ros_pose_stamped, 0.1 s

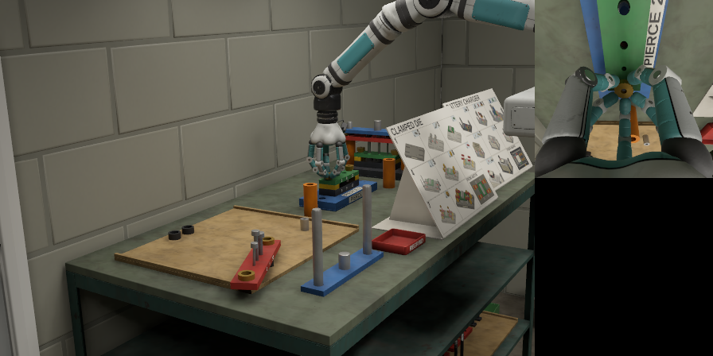R 740 -51 92, 1 0 -100, -61 79 -1, 24, tips 0 -24 145, 24 -12 145, 10 17 144, -8 14 142, -17 -3 143. Base. Camera -250 1588 544, 58 -78 -23, -81 -59 -4
pose: {position: {x: 0.7400, y: -0.0512, z: 0.0920}, orientation: {x: -0.323, y: 0.946, z: -0.002, w: 0.004}}
gripper: {position: 0.0240}
thumb: {thumb_x: 0.0000, thumb_y: -0.0241, thumb_z: 0.1453}
index: {index_x: 0.0243, index_y: -0.0118, index_z: 0.1452}
middle: {middle_x: 0.0098, middle_y: 0.0171, middle_z: 0.1437}
ring: {ring_x: -0.0077, ring_y: 0.0142, ring_z: 0.1422}
little: {little_x: -0.0170, little_y: -0.0035, little_z: 0.1429}
base: {forward: 0.0000, left: 0.0000, turn_left: 0.000}

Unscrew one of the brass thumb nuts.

pose: {position: {x: 0.7397, y: -0.0515, z: 0.0919}, orientation: {x: -0.106, y: 0.994, z: -0.003, w: 0.003}}
gripper: {position: 0.0225}
thumb: {thumb_x: 0.0000, thumb_y: -0.0238, thumb_z: 0.1453}
index: {index_x: 0.0223, index_y: -0.0118, index_z: 0.1452}
middle: {middle_x: 0.0091, middle_y: 0.0163, middle_z: 0.1436}
ring: {ring_x: -0.0074, ring_y: 0.0128, ring_z: 0.1412}
little: {little_x: -0.0149, little_y: -0.0052, little_z: 0.1415}
base: {forward: -0.0001, left: 0.0000, turn_left: 0.000}
